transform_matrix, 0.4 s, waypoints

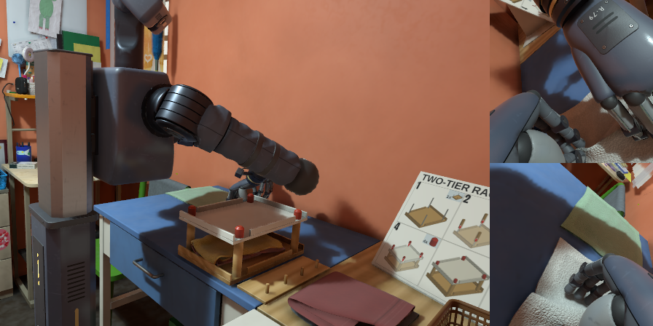R 486 7 26, 0 0 -100, 2 100 0, 40, tips 15 19 124, 21 74 125, 4 75 125, -12 75 122, -28 77 109. L 605 11 53, 0 -3 -100, 3 100 -3, 0, tips 15 -34 124, 22 -48 125, 4 -46 125, -13 -47 122, -28 -49 109. Base. Camera -394 -874 432, 70 69 -18, 71 -70 7
right matrix: -1.000 0.023 0.003 0.486 0.023 1.000 0.000 0.007 -0.003 0.000 -1.000 0.026; gripper: 0.040; thumb: 0.015 0.019 0.124; index: 0.021 0.074 0.125; middle: 0.004 0.075 0.125; ring: -0.012 0.075 0.122; little: -0.028 0.077 0.109
left matrix: -1.000 0.027 -0.003 0.605 0.027 0.999 -0.028 0.011 0.002 -0.029 -1.000 0.053; gripper: 0.000; thumb: 0.015 -0.034 0.124; index: 0.022 -0.048 0.125; middle: 0.004 -0.046 0.125; ring: -0.013 -0.047 0.122; little: -0.028 -0.049 0.109
base: 0.000 0.000 0.000

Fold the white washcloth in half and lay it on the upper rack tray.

right matrix: -1.000 0.023 0.000 0.486 0.023 1.000 0.008 0.006 0.000 0.008 -1.000 0.026; gripper: 0.031; thumb: 0.015 0.023 0.124; index: 0.021 0.070 0.125; middle: 0.004 0.069 0.125; ring: -0.012 0.068 0.122; little: -0.028 0.073 0.109
left matrix: -1.000 0.027 -0.003 0.605 0.027 0.999 -0.028 0.012 0.002 -0.028 -1.000 0.053; thumb: 0.020 -0.074 0.103; index: 0.018 -0.026 0.113; middle: 0.005 -0.036 0.118; ring: -0.013 -0.048 0.122
